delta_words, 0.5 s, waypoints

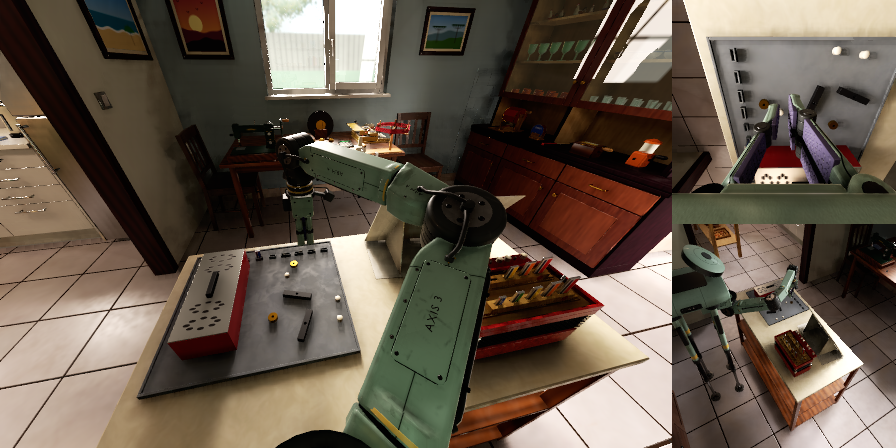R -88 403 503, 0 100 -1, 19 -1 -98, 11. Base. Camera 571, 0 58 82, 100 0 0

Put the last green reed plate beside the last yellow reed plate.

R left 191 down 44 away 53 tipaway 0 B500500500
